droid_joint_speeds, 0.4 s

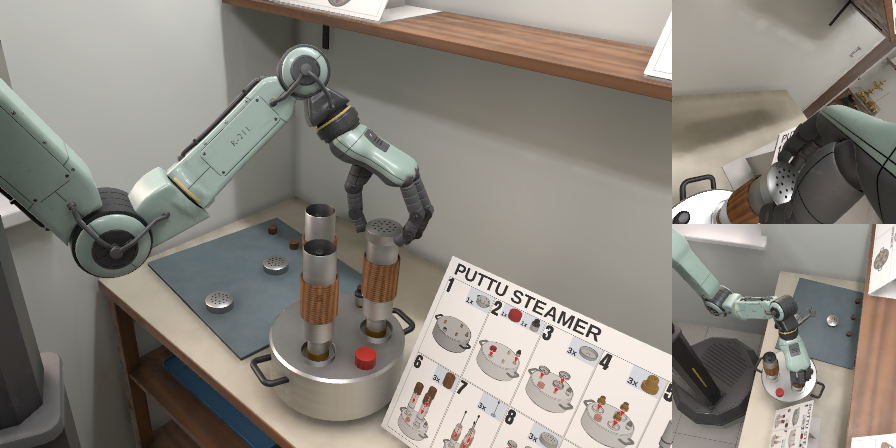R joints 85 24 106 -28 -99 30, 54 -595 309, -6 0 -100, -61 -79 4, 55, tips 21 20 148, 27 93 150, 5 94 151, -16 86 145. Torso joints 827. Base. Camera -641 -213 752, 80 -35 -49, -38 -92 3

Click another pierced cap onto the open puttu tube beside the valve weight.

[-0.16, 0.14, 0.12, -0.11, -0.28, -0.03, 0.38, -0.003, -0.014, 0.000, 0.000, 0.011, 0.000, 0.002, 0.007, -0.002, 0.000, 0.028, 0.000, 0.000, 0.000, 0.000, 0.000]
